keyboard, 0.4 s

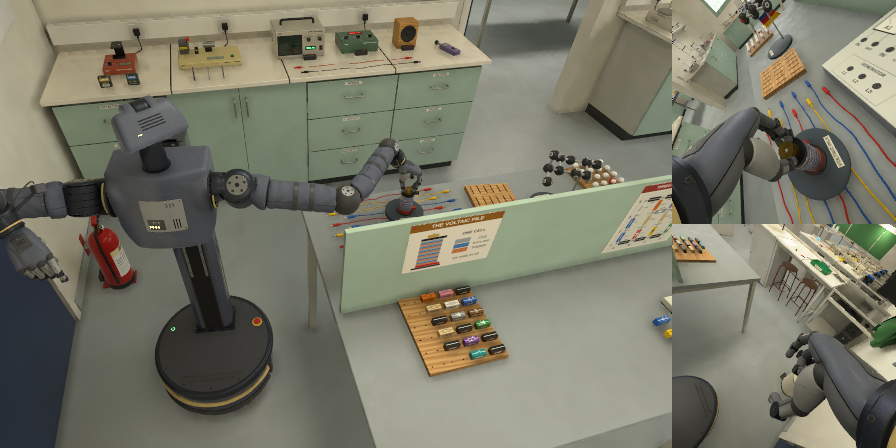R -657 880 712, 15 98 14, 67 0 -75, 40, tips 15 9 116, 15 85 117, 7 43 74, -10 40 66, -22 39 59. L 320 1106 1338, -1 100 1, -96 -1 -27, 21, tips 16 -27 124, 23 -63 126, 6 -63 125, -10 -43 56, -22 -42 51. Base. Camera 1238, 2 70 71, 100 -3 0

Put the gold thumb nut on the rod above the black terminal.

L> f1 e25 x13 thumb 0 18 6 index 2 -11 3 middle -1 -7 3
